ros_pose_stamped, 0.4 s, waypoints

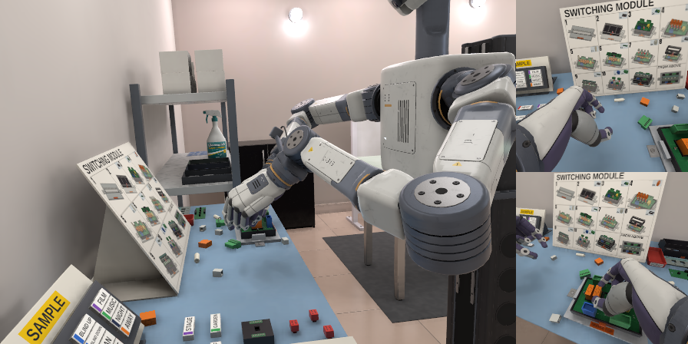R 466 -129 60, 5 60 -80, 100 -1 5, 10, tips 16 29 124, 16 63 125, 7 45 63, -10 43 56, -22 42 51. L 514 65 98, 13 -48 -87, -97 -26 0, 19, tips 15 -23 124, 15 -71 125, 6 -43 74, -10 -40 65, -22 -39 59. Base. Camera 560 860 351, -11 -98 -18, -99 12 -6
right_pose: {position: {x: 0.4656, y: -0.1294, z: 0.0605}, orientation: {x: -0.668, y: -0.673, z: -0.242, w: 0.206}}
right_gripper: {position: 0.0102}
right_thumb: {thumb_x: 0.0162, thumb_y: 0.0288, thumb_z: 0.1241}
right_index: {index_x: 0.0164, index_y: 0.0632, index_z: 0.1254}
right_middle: {middle_x: 0.0067, middle_y: 0.0447, middle_z: 0.0628}
right_ring: {ring_x: -0.0103, ring_y: 0.0432, ring_z: 0.0561}
right_little: {little_x: -0.0220, little_y: 0.0418, little_z: 0.0507}
left_pose: {position: {x: 0.5144, y: 0.0646, z: 0.0979}, orientation: {x: 0.767, y: -0.587, z: 0.206, w: 0.157}}
left_gripper: {position: 0.0190}
left_thumb: {thumb_x: 0.0146, thumb_y: -0.0231, thumb_z: 0.1242}
left_index: {index_x: 0.0151, index_y: -0.0709, index_z: 0.1253}
left_middle: {middle_x: 0.0061, middle_y: -0.0434, middle_z: 0.0742}
left_ring: {ring_x: -0.0095, ring_y: -0.0400, ring_z: 0.0655}
left_little: {little_x: -0.0215, little_y: -0.0395, little_z: 0.0592}
base: {forward: 0.0000, left: 0.0000, turn_left: 0.000}

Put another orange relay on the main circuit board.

right_pose: {position: {x: 0.4662, y: -0.1297, z: 0.0544}, orientation: {x: -0.667, y: -0.673, z: -0.245, w: 0.204}}
right_gripper: {position: 0.0000}
right_thumb: {thumb_x: 0.0176, thumb_y: 0.0457, thumb_z: 0.1191}
right_index: {index_x: 0.0179, index_y: 0.0477, index_z: 0.1203}
right_middle: {middle_x: 0.0066, middle_y: 0.0447, middle_z: 0.0627}
right_ring: {ring_x: -0.0104, ring_y: 0.0435, ring_z: 0.0560}
right_little: {little_x: -0.0216, little_y: 0.0418, little_z: 0.0507}
left_pose: {position: {x: 0.5148, y: 0.0647, z: 0.0978}, orientation: {x: 0.767, y: -0.587, z: 0.206, w: 0.157}}
left_gripper: {position: 0.0188}
left_thumb: {thumb_x: 0.0149, thumb_y: -0.0232, thumb_z: 0.1239}
left_index: {index_x: 0.0149, index_y: -0.0703, index_z: 0.1252}
left_middle: {middle_x: 0.0057, middle_y: -0.0436, middle_z: 0.0738}
left_ring: {ring_x: -0.0095, ring_y: -0.0400, ring_z: 0.0656}
left_little: {little_x: -0.0214, little_y: -0.0395, little_z: 0.0592}
